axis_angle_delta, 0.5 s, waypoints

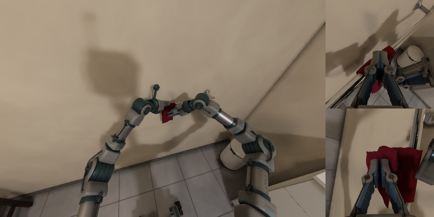R 628 -205 275, 46 52 -72, 77 17 62, 4. L 669 -197 333, 48 -74 -48, -74 -63 22, 0. Base. Head -17 44. Camera 197 -27 777, 68 -20 -70, -28 -96 0

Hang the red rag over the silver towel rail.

right position: -1.6 -0.4 0.2; rotation: -0.30 0.70 0.64 0.1; gripper: 4.0
left position: 0.1 -0.1 -0.3
base: 0.0 0.0 0.0
